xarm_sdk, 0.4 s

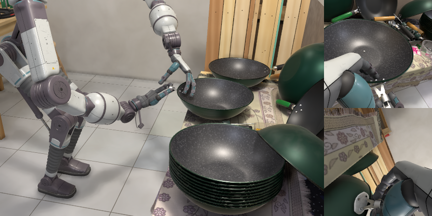R 611 69 633, 84 6 54, 0 99 -11, 20, tips 21 37 153, 30 77 154, 6 77 154. L 629 84 645, -27 -60 -75, -96 11 25, 119, tips 20 14 152, 31 -118 155, 5 -151 151. Base. Camera 923 -1478 1347, -20 87 -46, 97 23 2
right.set_servo_cartesian([610.5, 69.2, 633.4, -11.3, 56.6, -9.6])
right.set_gripper_position(141)
right.move_thumb(21.0, 36.6, 153.0)
right.move_index(29.9, 76.6, 154.1)
right.move_middle(6.0, 76.9, 154.4)
left.set_servo_cartesian([629.2, 83.9, 644.6, 161.7, -37.4, -85.2])
left.set_gripper_position(850)
left.move_thumb(20.2, 13.5, 151.8)
left.move_index(30.5, -117.6, 154.7)
left.move_middle(5.4, -151.4, 150.8)
base.move(0.0, 0.0, 0.0)

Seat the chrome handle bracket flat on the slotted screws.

right.set_servo_cartesian([610.8, 69.3, 633.5, -11.2, 56.6, -9.6])
right.set_gripper_position(36)
right.move_thumb(23.7, 50.4, 149.2)
right.move_index(29.5, 68.5, 151.4)
right.move_middle(5.7, 73.0, 153.1)
left.set_servo_cartesian([630.2, 84.9, 643.6, 161.6, -37.3, -85.2])
left.move_thumb(19.6, 13.7, 151.3)
left.move_index(28.6, -118.7, 153.8)
left.move_middle(5.4, -151.1, 150.2)
base.move(-0.1, 0.0, 0.0)
